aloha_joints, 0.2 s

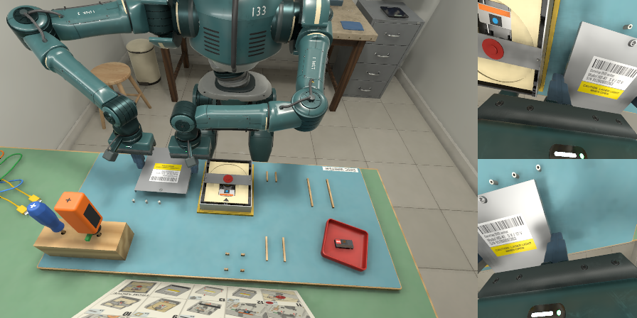R joints 96 63 -119 121 -102 69 -119, 367 -272 61, 1 -3 -100, -1 -100 3, 0. L joints 73 -4 -92 85 -107 88 -91, 370 -105 59, 0 2 -100, 0 -100 -2, 0. Torso joints 403. Base. Camera 827 26 662, -64 1 -77, -4 100 4
[1.274, -0.061, -1.612, 1.475, -1.866, 1.541, -1.593, 0.00, 1.669, 1.093, -2.077, 2.112, -1.778, 1.208, -2.079, 0.00, 0.403, 0.000, 0.000, 0.000]

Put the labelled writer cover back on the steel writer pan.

[1.316, 0.000, -1.564, 1.567, -1.827, 1.569, -1.581, 0.00, 1.735, 1.040, -2.050, 2.140, -1.695, 1.239, -2.035, 0.00, 0.405, 0.000, 0.000, 0.000]
